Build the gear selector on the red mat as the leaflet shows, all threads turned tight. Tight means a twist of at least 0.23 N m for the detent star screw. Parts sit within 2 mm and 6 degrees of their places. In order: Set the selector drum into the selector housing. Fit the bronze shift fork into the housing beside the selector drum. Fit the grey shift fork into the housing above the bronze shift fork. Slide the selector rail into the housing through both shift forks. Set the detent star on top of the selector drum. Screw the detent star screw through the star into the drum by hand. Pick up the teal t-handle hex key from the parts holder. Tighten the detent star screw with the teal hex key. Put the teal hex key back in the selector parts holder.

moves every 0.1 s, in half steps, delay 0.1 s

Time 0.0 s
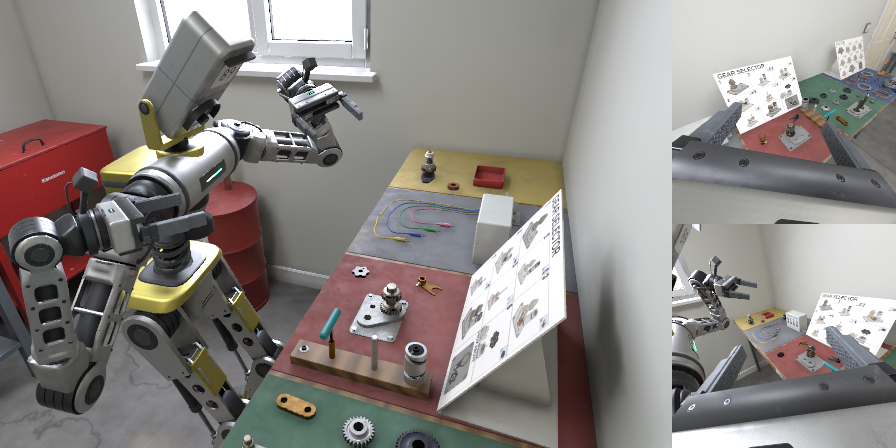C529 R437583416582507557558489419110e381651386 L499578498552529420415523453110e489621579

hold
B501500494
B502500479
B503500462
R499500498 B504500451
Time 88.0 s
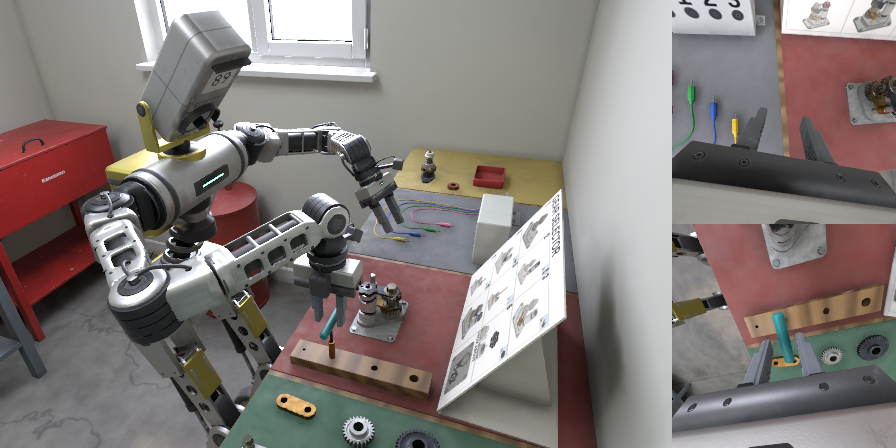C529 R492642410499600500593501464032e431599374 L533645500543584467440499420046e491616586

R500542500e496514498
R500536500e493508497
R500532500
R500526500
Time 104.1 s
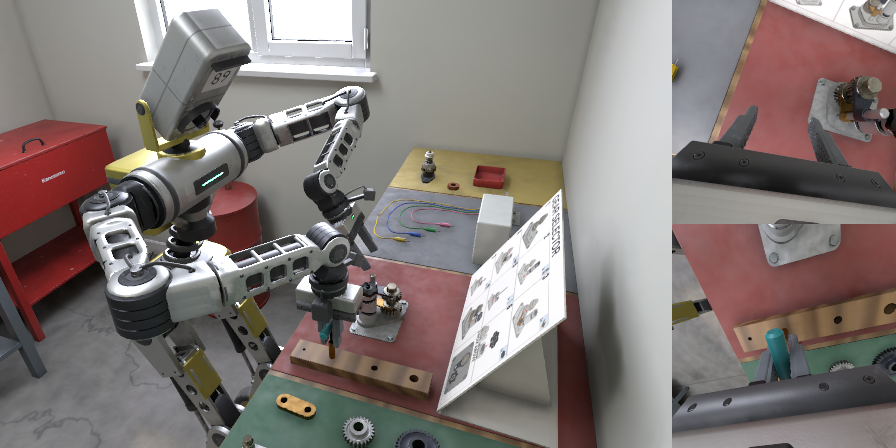C529 R492654410499600500593501463019e430597374 L516653476552584485472500404070e508580549

hold
hold
hold
R500494500
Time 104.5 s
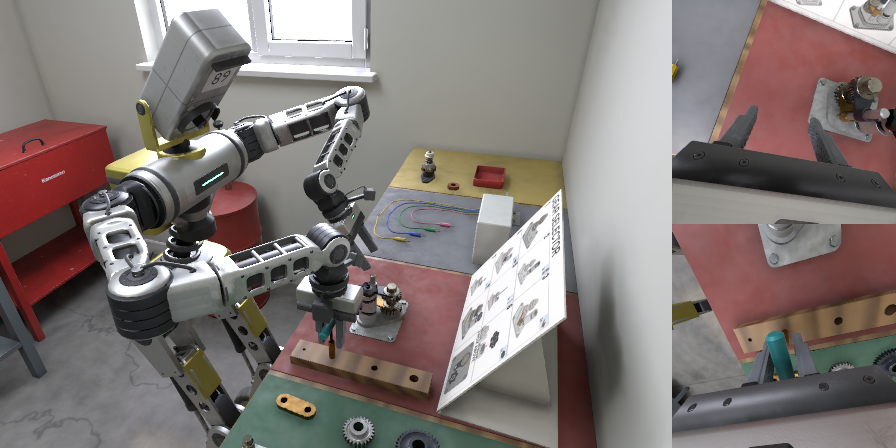C529 R492655410499600500593501463025e430597374 L516653476552584485472500404070e508580549

R500486500
R500472500
R500454500
R499440498500500500540
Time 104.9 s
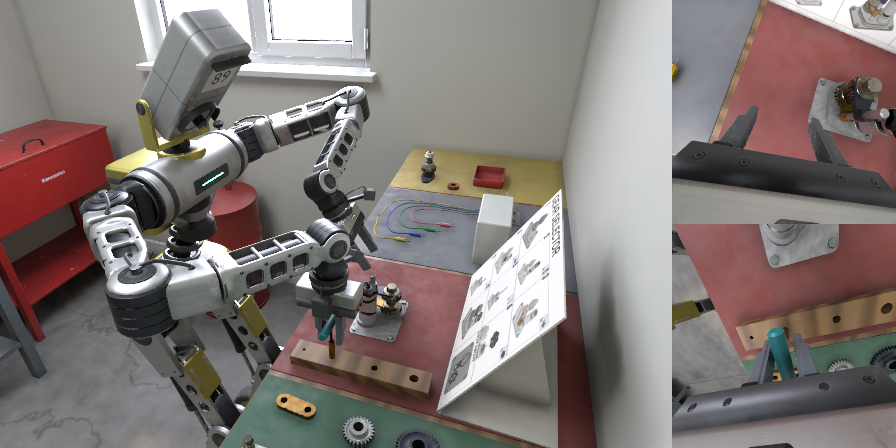C529 R492652410499600500593501463025e430596374 L516653476552584485472500404070e508580549

R497434499500500500540
R490434499505506497540e485470495
R476442495513514495515e464478482
R461452489520522490500e437494468
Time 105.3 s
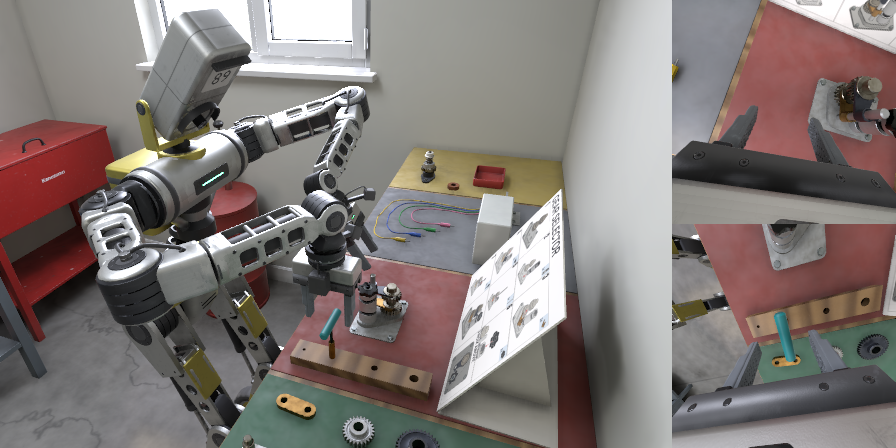C529 R491638410500600502592500462065e428590373 L516653476552584484472500404070e508580549

R447460485523526488500e417500463
R444466484523524488500e412506466
R452470486517520490500
R463478489512514493500
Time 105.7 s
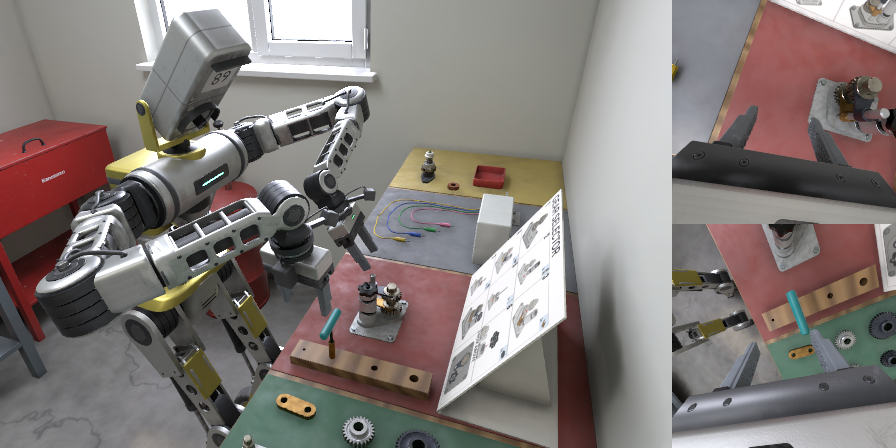C529 R481629407510598517584500446070e412589366 L516653476552584484472500404070e508580549

R474484492
R487490494502502499500
R496496498
hold
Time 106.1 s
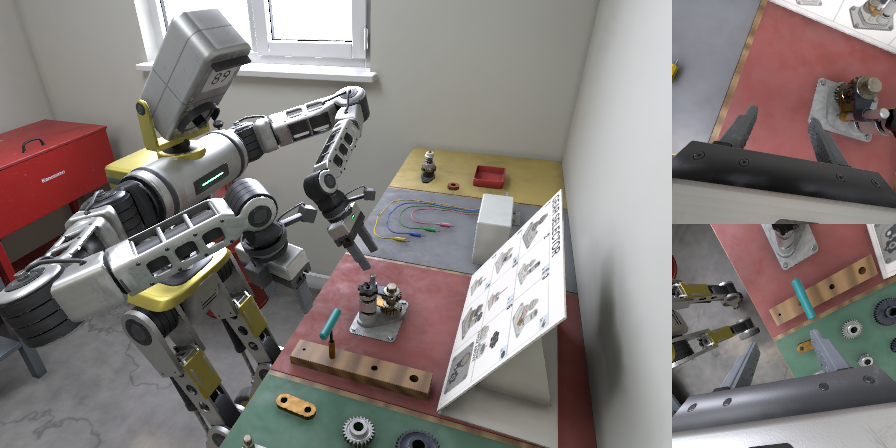C529 R475625405515597521581500441070e403590364 L516653476552584484472500404070e508580549

hold
hold
hold
hold
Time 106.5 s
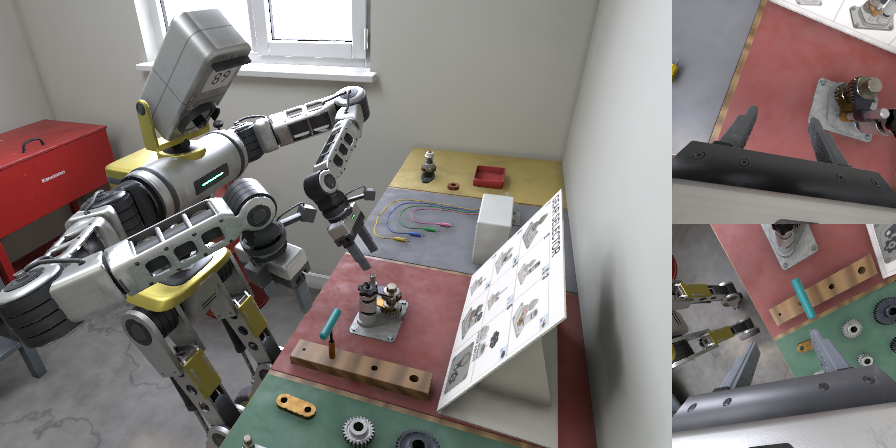C529 R475625405515597521581500441070e403590364 L516653476552584485472500404070e508580549

hold
hold
hold
hold
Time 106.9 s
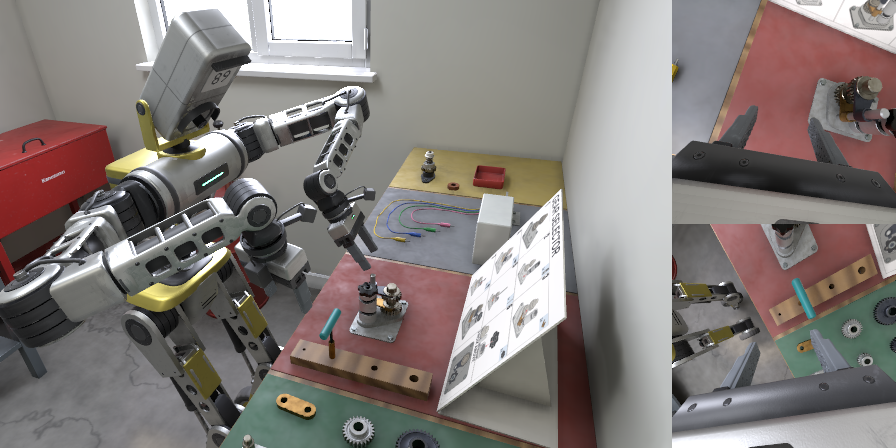C529 R475625405515597521581500441070e403590364 L516653476552584485472500404070e508580549

done
